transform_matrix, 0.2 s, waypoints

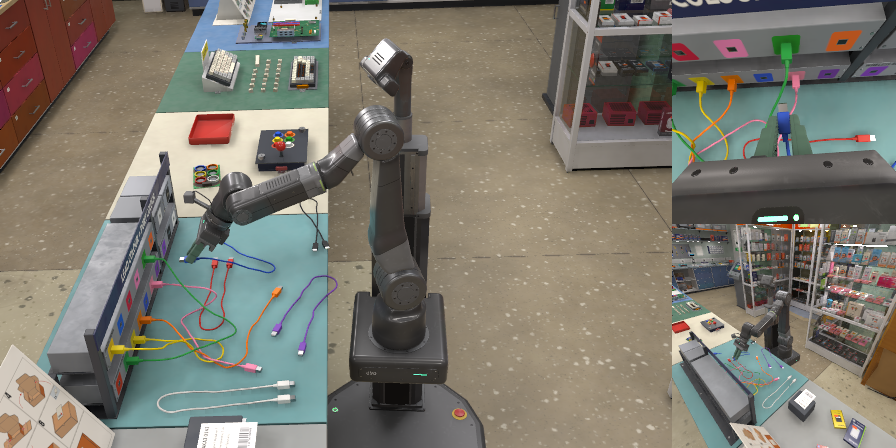R 112 -524 158, 7 -59 -80, -99 -12 0, 15. Base. Camera 1596 -13 1228, -83 -8 -54, -8 100 -3
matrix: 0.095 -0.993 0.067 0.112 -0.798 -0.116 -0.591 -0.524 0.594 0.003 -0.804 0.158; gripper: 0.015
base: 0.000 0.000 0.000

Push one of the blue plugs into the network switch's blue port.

matrix: 0.084 -0.994 0.063 0.151 -0.802 -0.105 -0.587 -0.548 0.591 -0.001 -0.807 0.141; gripper: 0.000
